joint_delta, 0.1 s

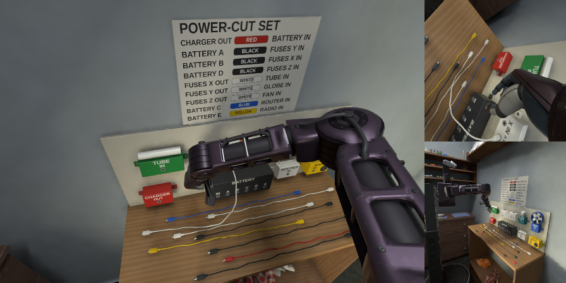R joints 99 25 -113 105 63 -62 8, 518 -45 1047, 32 -53 -79, 35 84 -42, 12, tips 13 22 104, 12 56 105, 6 36 62, -8 34 55, -18 33 50. Torso joints 783. Base. Head -8 38. Camera 137 -11 1517, 78 -11 -61, -14 -99 0

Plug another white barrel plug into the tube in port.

R500503500502499501499501t500500500i500501500m500500500r500500500l501500499 B508545477
